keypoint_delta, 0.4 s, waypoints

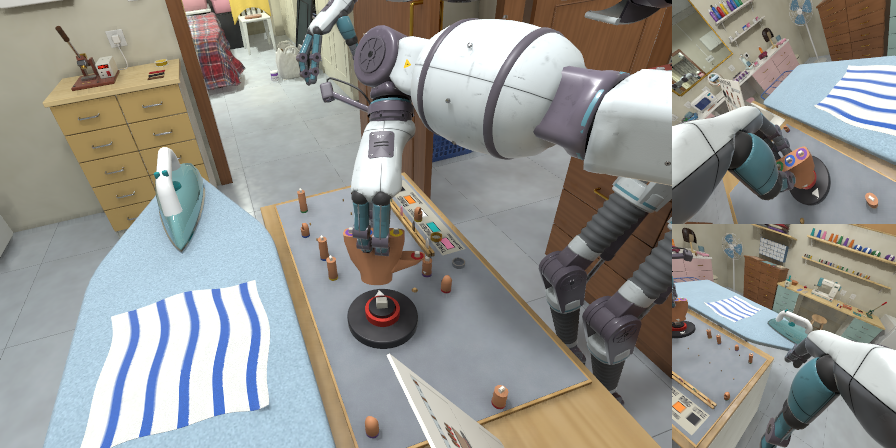R -27 305 1046, 12 97 -23, -89 0 -45, 119, tips 21 -14 152, 30 130 154, 6 130 155. L 24 397 498, 0 100 0, 16 0 99, 21, tips 22 -35 153, 34 -77 154, 9 -77 154. Camera 573, -6 60 80, 100 10 0

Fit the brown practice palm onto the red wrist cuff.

R500500500t500500500i500500500m500500500 L506514475495501486509501514t503472491i497515495m499513494
